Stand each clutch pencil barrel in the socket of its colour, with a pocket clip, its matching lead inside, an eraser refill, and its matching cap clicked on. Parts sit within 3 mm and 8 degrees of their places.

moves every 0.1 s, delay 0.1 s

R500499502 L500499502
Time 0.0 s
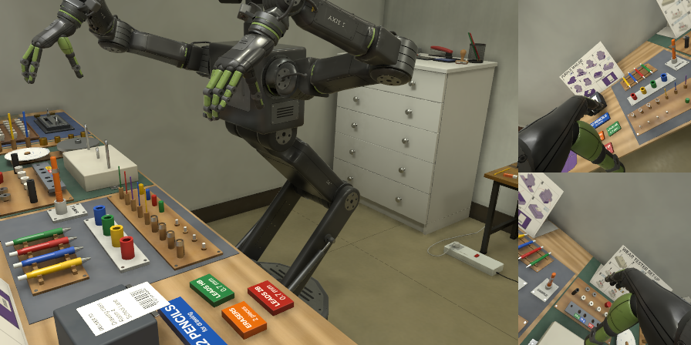C521 R373550547501600500421501438096t515488623i521606624m504606625r487607622l472604602e387532633 L490553474500600501579500562096t515512623i521394624m504394625r487393622l472396602e573534514

Lm500502500
Li498500500m500519499r500511501l500502501
Li496500500m500544485r500542494l502524507
Li495500500m501555462r502563467l506554496
Lm502540457r503550448l507560468
Li498500500m502517470l505538455
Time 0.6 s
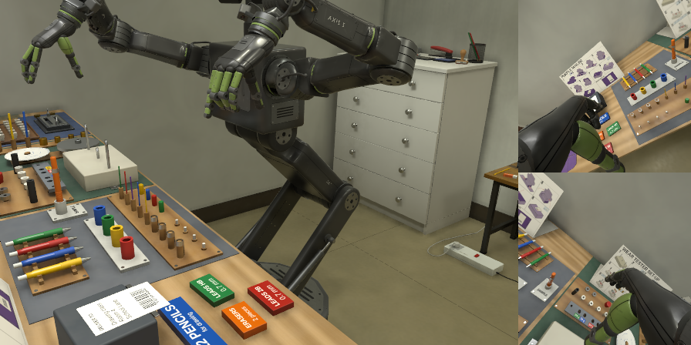C521 R373550548501600501421501438096t515488623i521606624m504606625r487607622l472604602e387532633 L490553474500600501579499562076t515512623i517395624m505448599r488450602l476439605e573534514

Lm501504488l501511465
Lm500501494l500500486
Lm500500495r500499495l500499494
B501503498
B503512494
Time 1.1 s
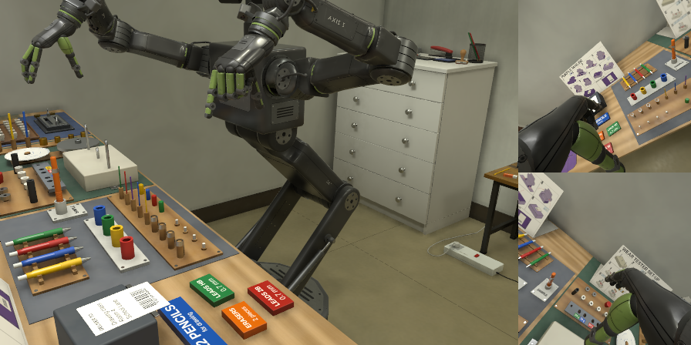C521 R373550548501600501421501438096t515488623i521606624m504606625r487607622l472604602e387532633 L489552474500600501579500562072t515512623i515394624m506457575r490460567l478461560e573534514

R501499500 L501499500 B506523487
B509534481
B512543476
B514550473
B514553471
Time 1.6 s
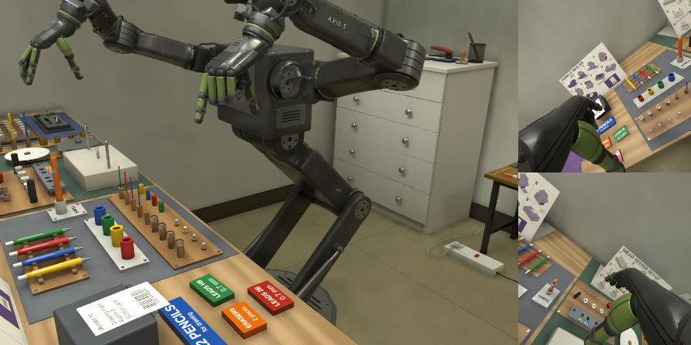C521 R375550540501600500418501443096t515488623i521606624m504606625r487607622l472604602e393532626 L487552459500600501582500557072t515512623i515394624m506457574r490460566l479461560e573535497

B515554470
B514551471
B513546474
B511540477
B508531482
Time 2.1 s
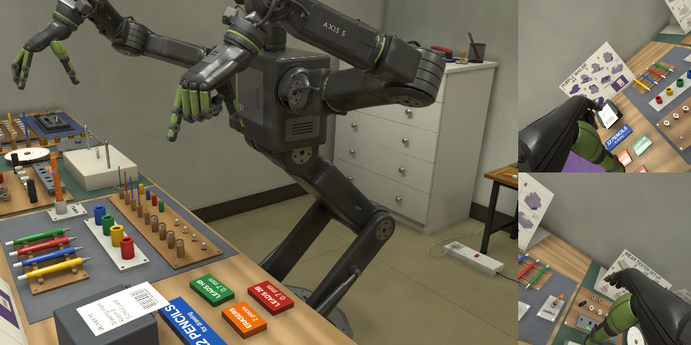C521 R377550527501600501412501452096t515488623i521606624m504606625r487607622l472604602e405532611 L480553434500600501588499548072t515512623i515394624m506457574r490460566l479461560e569534463

B505520489
hold
hold
hold
hold
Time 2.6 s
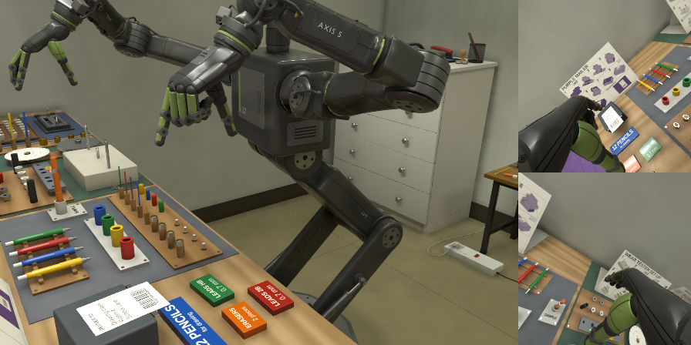C521 R378550525501600500411501455096t515488623i521606624m504606625r487607622l472604602e408532606 L477552429500600501589500545072t515512623i515394624m506457574r490460566l479461560e567534452

hold
hold
hold
hold
hold
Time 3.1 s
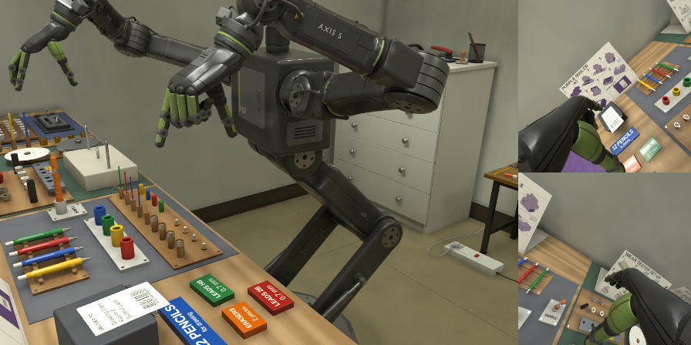C521 R378550523501600501411501455096t515488623i521606624m504606625r487607622l472604602e408532605 L478553428500600501589499545072t515512623i515394624m506457574r490460566l479461560e567535452

R501497502 L500497502
R501491500e500492498 L501491501e500493500
R501483500e500483499 L501483500e500484499
R500477501e500477500 L500476501e500478499
R500477502e500477500 L500477502e500478499
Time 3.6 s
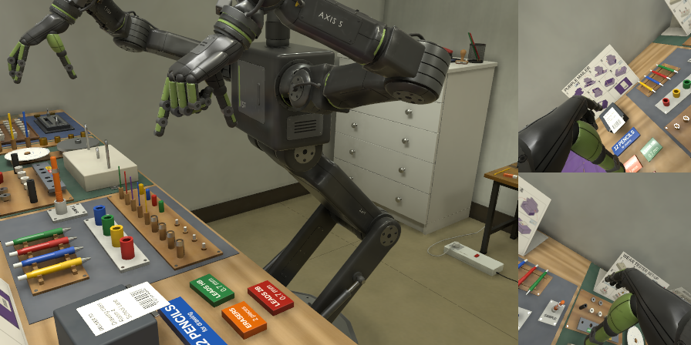C521 R378545524501600500411501455096t515488623i521606624m504606625r487607622l472604602e408528605 L478548428500600501589500545072t515512623i515394624m506457574r490460566l478461560e567531452

R500480502e500481499 L500480502e500482500
R501487502e500488499 L501486502e500488500
hold
L501498501
hold
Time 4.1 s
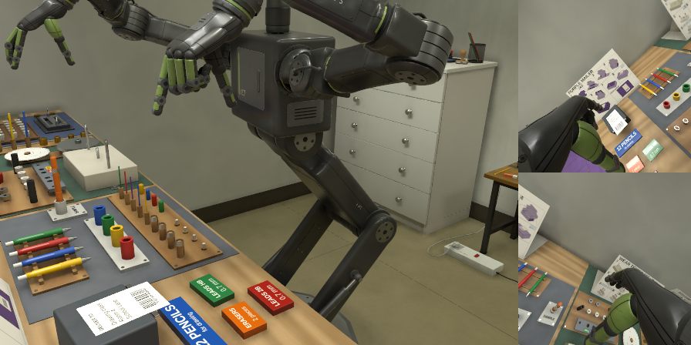C521 R378538524501600501411501455096t515488623i521606624m504606625r487607622l472604602e408520605 L477541429500600501589499545072t515512623i515394624m506457574r490460566l479461560e567523452

hold
hold
R500498503 L495501503t500490502i500510502
R499498504 L489505505t500488501i500511501
R497499506 L479512507t500487501i500514501
R495499509 L471519508500501500500t500489500i500511500
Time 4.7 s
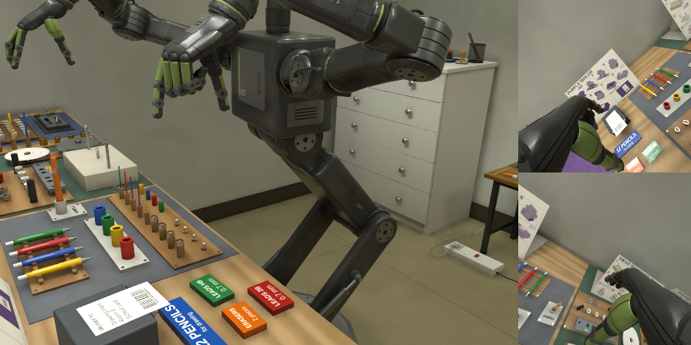C521 R378538524501600501411501455096t515488623i521606624m504606625r487607622l472604602e408520605 L475542429500600501589499545059t515504625i515403626m506457574r490460566l479461560e566521452

R494499511 L472520508498507501500t500489500i500512500
R493499513 L478516508496513502500t500489500i500511500
R493499514 L482514507495516502500t500490500i500512500
R492499516 L481515507495518502500t500490500i500512500
R491499517 L478517508495518502500t500491500i500511500
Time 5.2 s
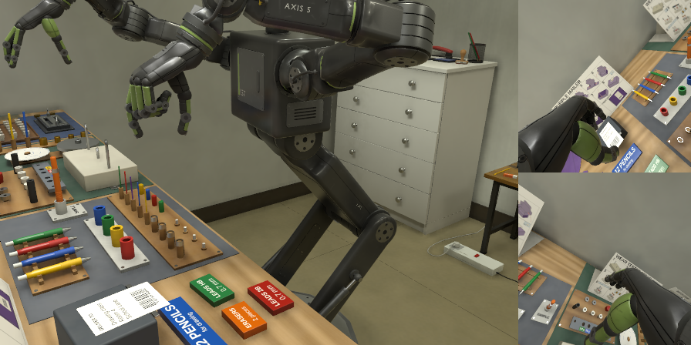C521 R374538529501600500411501455096t515488623i521606624m504606625r487607622l472604602e407521610 L462552432499600496595502530033t515487625i515422626m506457574r490460566l479461560e560516451

R489499518 L474521508495518502500t500491500i500505500
R488499519 L469525510495518502500t500498499i500505499
R488499520 L465529511495518502500t501482495i502520494m500500498r500500498l501499498
R488499520 L463531511495518502500t500496499i500505499m500499500r500500499l500499500
R488499520 L462531511495518502500t501484496i502513496m500500498r500500498l500499498
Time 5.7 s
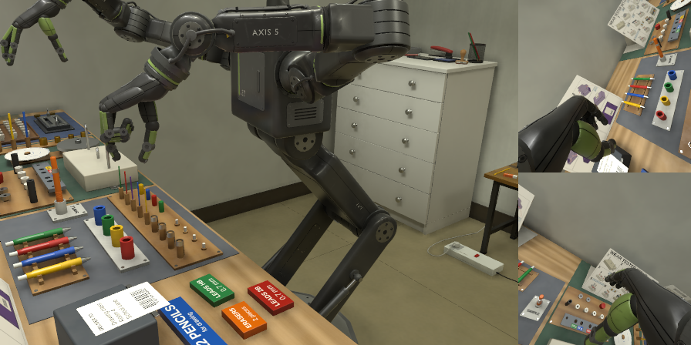C521 R368538538501600500411501455096t515488623i521606624m504606625r487607622l472604602e406522617 L446565435494599488600506497012t515474623i516438624m506457574r490460566l479461559e548514449

R488499520 L462531511495518502500t499505502i498489503m500500501r500500501l500500501
R489499519 L463531511495518502500
R489499519 L463531511495517503500i498489503
R490499518 L463530512495517503500t500504501
R490499517 L463531512495518502500e456521501
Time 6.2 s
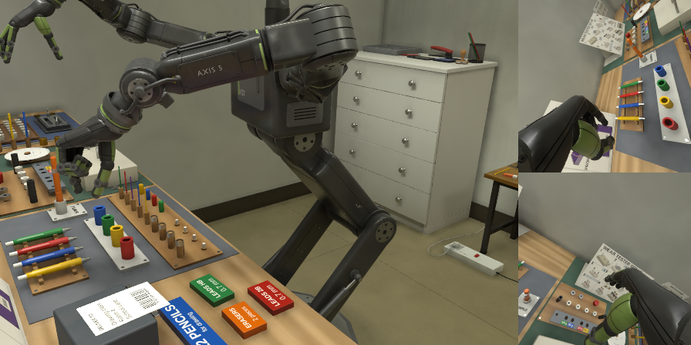C521 R361538548501600500411501455096t515488623i521606624m504606625r487607622l472604602e406524624 L426582440486597482593506464012t515472624i515434625m506456574r490460566l479461560e526518446

R491499516 L464531511496518502500e453514507
R493499514 L467528510496516502500e452503514
R495498511 L473522509496513502500e454495519
R497498508 L485511506497508502500e472495514
R499498505 L495502502e488499506
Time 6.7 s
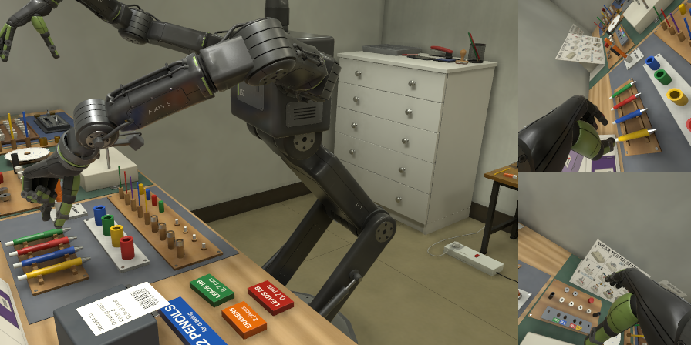C521 R356538555501600500411501455096t515488623i521606624m504606625r487607622l472604602e406524628 L407598444479595479578504438014t515474624i515433626m506456574r490460566l479461560e502522450

Le497501501
hold
R501499500
hold
hold
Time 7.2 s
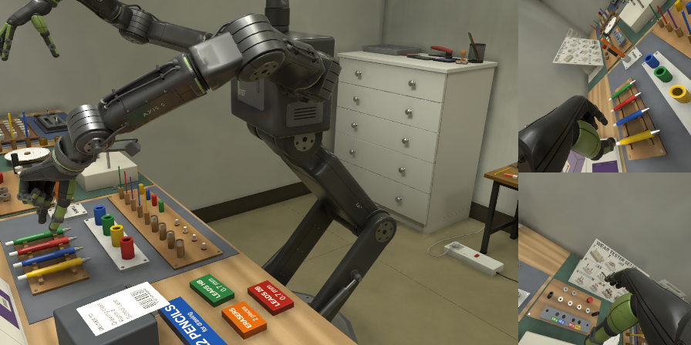C521 R355538556501600500411501455096t515488623i521606624m504606625r487607622l472604602e406524629 L406599444477595479577504436014t515474624i515433626m506456574r490460566l479461560e499521452

R501499502 L501498501
L502498501
L502498501
hold
hold
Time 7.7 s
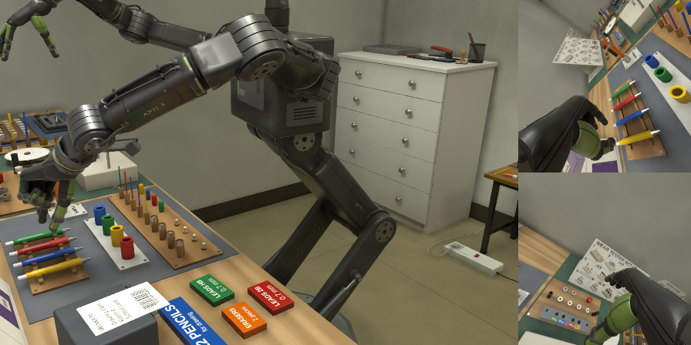C521 R355538557501600500411501455096t515488623i521606624m504606625r487607622l472604602e406524629 L406599445477595479577504436014t515474624i515433626m506456574r490460566l479461560e500521452

L503493501
L506486501
L511474500e514490497
L517465499e523489494
L525461498500498499500e532488493
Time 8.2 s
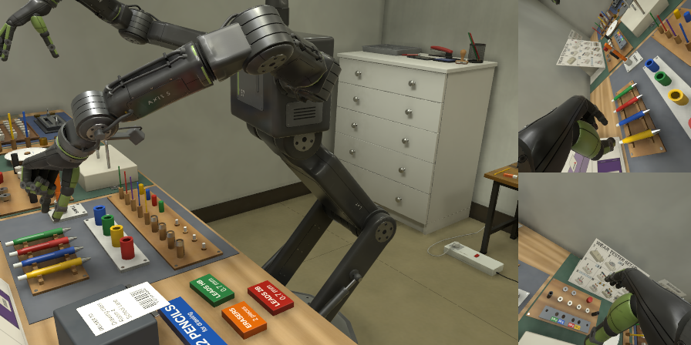C521 R355538556501600500411501455096t515488623i521606624m504606625r487607622l472604602e406524629 L409591445477595479577504436014t515474624i515433626m506456574r490460566l479461560e503518451

L533463497501496499500e538488493
L540469497502492498500e542485496
L545476496503488496500e542482500
L548480495503486496500
L548481495503487496500
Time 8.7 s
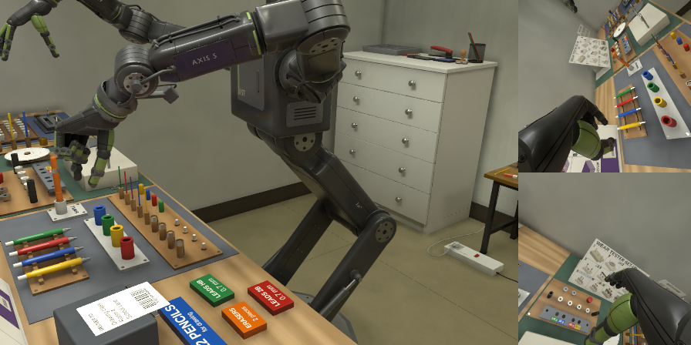C521 R355538556501600500411501455096t515488623i521606624m504606625r487607622l472604602e406524629 L429575443483596479585504447014t515474624i515433626m506456574r490460566l479461560e525510449

L549482495503488496500
L548482495503487496500e543491510
L545483496503488496500e540492512
L541485496502490496500e535494512
L530489497501493497500
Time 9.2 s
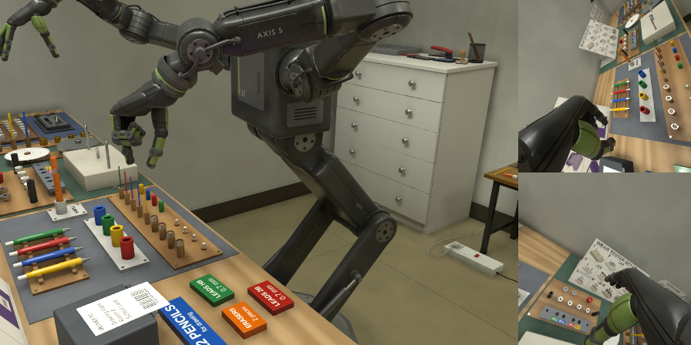C521 R355538556501600500411501455096t515488623i521606624m504606625r487607622l472604602e406525629 L454566441492598482595502468014t515474624i515433626m506456574r490460566l479461560e550505453

L518493498501495498500
L509496499
hold
hold
hold
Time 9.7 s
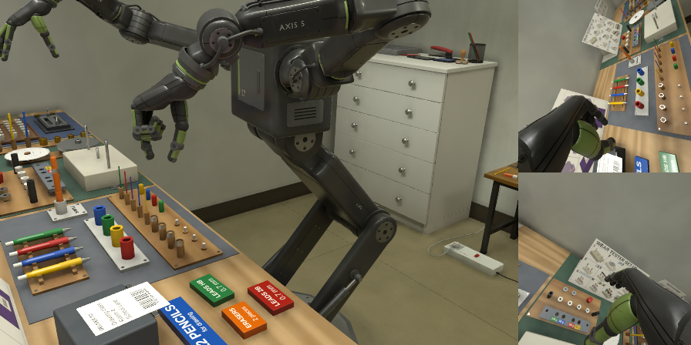C521 R355538556501600500411501455096t515488623i521606624m504606625r487607622l472604602e406525628 L460564440495599484596500473014t515474624i515433626m506456574r490460566l479461560e558504456

hold
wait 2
L502499499500499500500
L504498495500499501500
L507498490500498502500
L509499487501498503500
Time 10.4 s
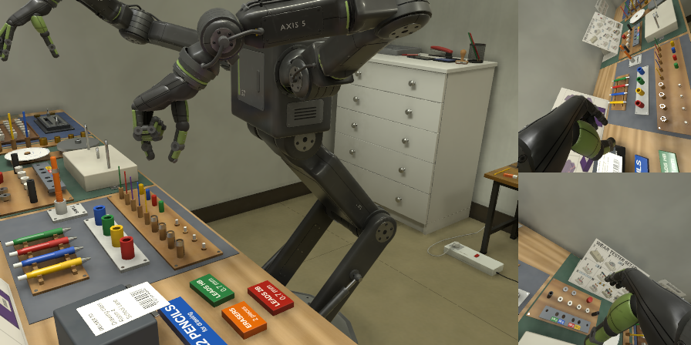C521 R355538556501600500411501455096t515488623i521606624m504606625r487607622l472604602e406525628 L461564439495598483597501474014t515474624i515433626m506456574r490460566l479461560e558505456

L511500484501497504500
L512502482501497505500
L512504481502497505500e514529493
L511508482502498505500e512534492
L508512483503499504500e509536492
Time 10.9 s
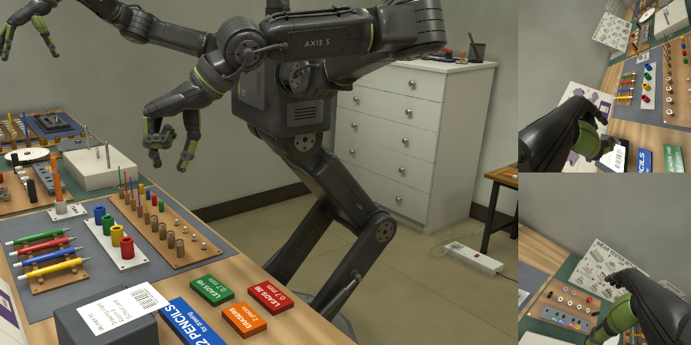C521 R355538556501600500411501455096t515488623i521606624m504606625r487607622l472604602e406524628 L466565430488598486597509479014t515474624i515433626m506456574r490460566l479461560e566516454

L504515486503500504500e504539491
L498518491503502505500e500541491
L491520496503504505500e493540490
L485520500503506504500e485539490
Re500500499 L477519506502508503500e478539489
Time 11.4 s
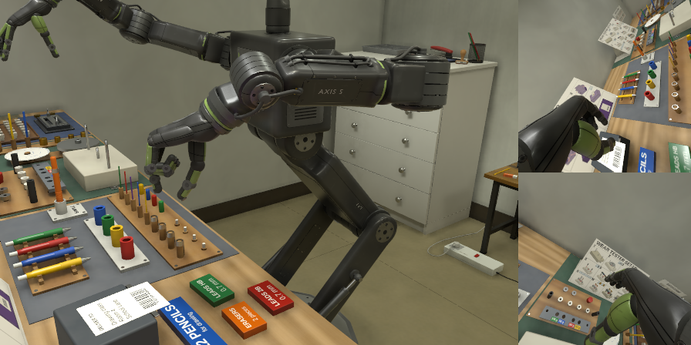C521 R355538556501600500411501455096t515488623i521606624m504606625r487607622l472604602e406525628 L466575424479597492596519478014t515474624i515433626m506456574r490460566l479461560e567537449

L470518511501509502500e471536489
L464512517499511503500e465529490
L460509521498513502500e462524492
L458504524496514501500e457517493
L457499527494515501500e455511495
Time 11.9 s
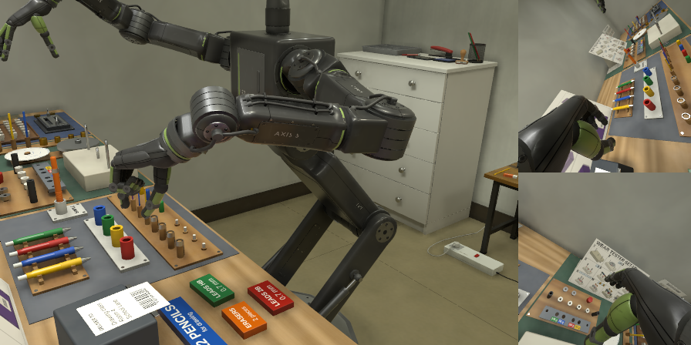C521 R355538556501600500411501455096t515488623i521606624m504606625r487607622l472604602e406525629 L446584432473596498587523457014t515474624i515433626m506456574r490460566l479461560e546555443

L459495529492515501500e456506497
L461492528491514500500e455497498
L464489527491513500500e458492500
L468486526490512500500e461490502
L473486524490511500500e466488503
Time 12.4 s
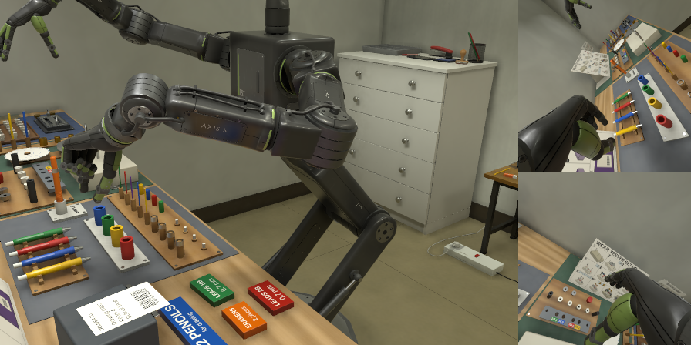C521 R355538556501600500411501455096t515488623i521606624m504606625r487607622l472604602e406524629 L424581445472595490572515432014t515474624i515433626m506456574r490460566l479461560e523554442

L477486521491509500500e469487504
L481487517492507500500e474490505
L486488514493506500500e480489504
L490491510494505500500
L494493507496503500500
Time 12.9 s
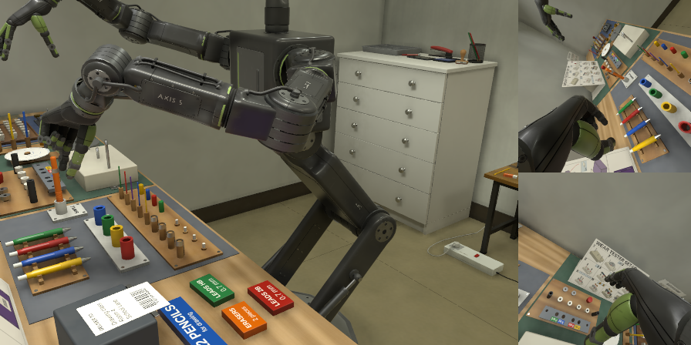C521 R355538557501600500411501455096t515488623i521606624m504606625r487607622l472604602e406525629 L413575454471594481562503422014t515474624i515433626m506456574r490460566l479461560e513549444

hold
L500498502499500500500
hold
L501499501
hold
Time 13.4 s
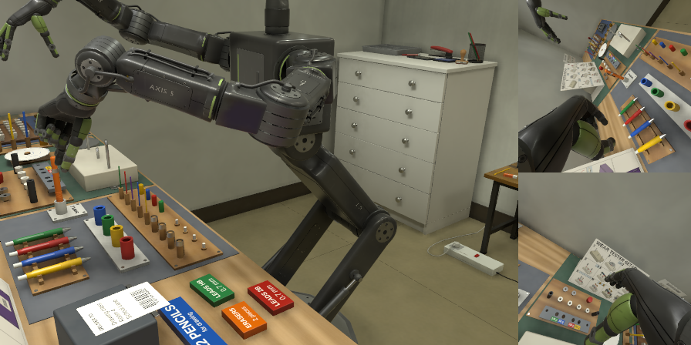C521 R355538556501600500411501455096t515488623i521606624m504606625r487607622l472604602e406525628 L411573455470593477560500420014t515474624i515433626m506456574r490460566l479461560e510547444

L500501500
L496505499
L490513497
L484525495500501501500
L480535494
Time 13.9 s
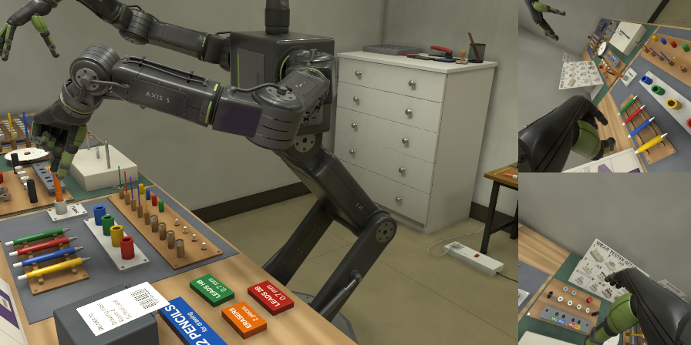C521 R355538557501600500411501455096t515488623i521606624m504606625r487607622l472604602e406525628 L408578454470593478560500420014t515474624i515433626m506456574r490460566l479461560e508549445

L477543493500501500500
L476545492500502500500e475517514
L475546492e473517517
L476544493500501501500e472515519
L479541494
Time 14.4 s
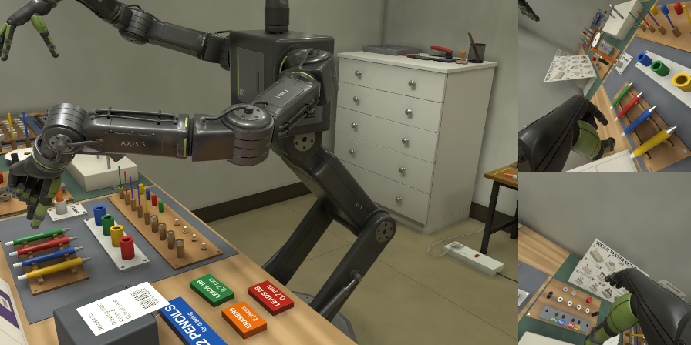C521 R355538556501600500411501455096t515488623i521606624m504606625r487607622l472604602e406524629 L395602449470593479558500418014t515474624i515433626m506456574r490460566l479461560e496557451

L484533495
L492523498
L498512500
L501503500
hold
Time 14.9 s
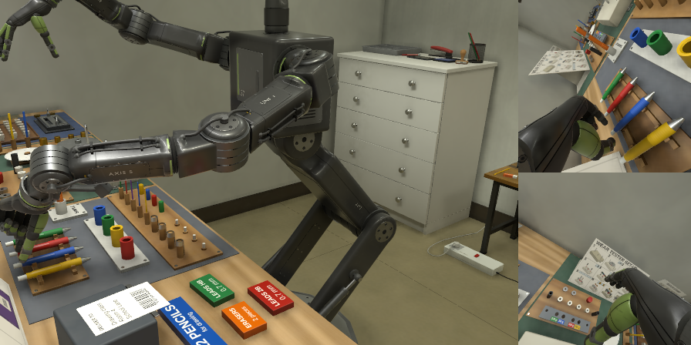C521 R355538557501600500411501455096t515488623i521606624m504606625r487607622l472604602e406525629 L389616448469593479557500418014t515474624i515433626m506456574r490460566l479461560e486563459

hold
L501499501500501500500
hold
hold
hold
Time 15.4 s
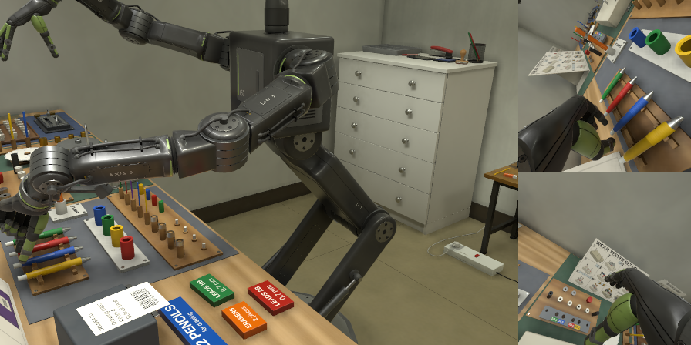C521 R355538557501600500411501455096t515488623i521606624m504606625r487607622l472604602e406525629 L389616448469593479556500417014t515474624i515433626m506456574r490460566l479461560e486563459

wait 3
L501504502t500495500i500506500
L501510503
L501513504t500495500i501506500
L501512503t500496500i501506500
L501507502t500496500i501506500
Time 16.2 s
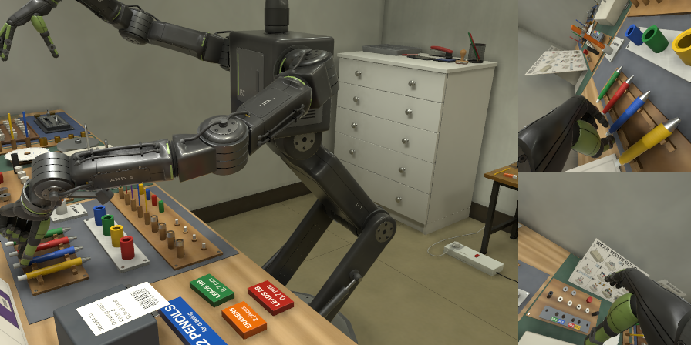C521 R355538557501600500411501455096t515488623i521606624m504606625r487607622l472604602e406525629 L389619448469593479556500417007t515469624i515439626m506456574r490460566l479461560e486565460

Lt500496500i501506500
Lt500499500i500503500
Lt500497499i500505498m500500499r500500499l500500499
Lm500500497r500500497l500500498
Lt501494498i501506498l500500497
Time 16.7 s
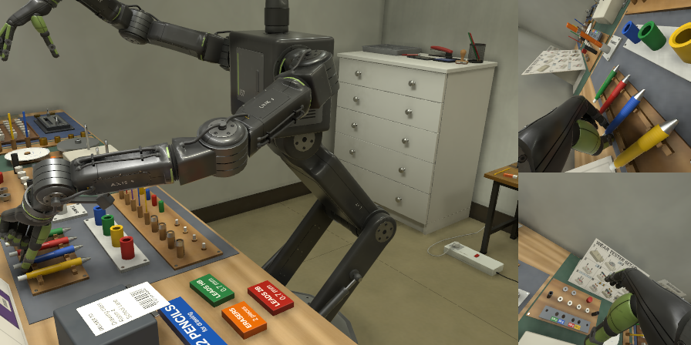C521 R355538557501600500411501455096t515488623i521606624m504606625r487607622l472604602e406525629 L389622449469593479556500417002t515467625i516443626m506456574r490460566l479461560e486566460

Lm500500497r500500497
L502497501
L502493501
L502487501
L506478504
